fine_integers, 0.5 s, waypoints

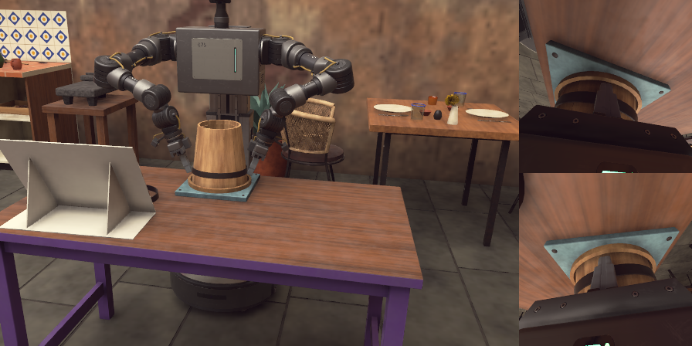R 493 -21 806, -5 37 -93, -99 -12 0, 0. L 464 208 802, 4 -36 -93, 99 12 0, 0. Base. Camera 2126 506 1380, -93 -15 -33, -16 99 2
49320,-2117,80550,-21463,18970,4155,0,46398,20779,80238,18832,21319,-3589,0,0,0,0

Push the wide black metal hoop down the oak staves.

49810,-1989,80480,-21818,18578,4272,0,45979,20647,80246,18334,21590,-3453,14,-22,0,0
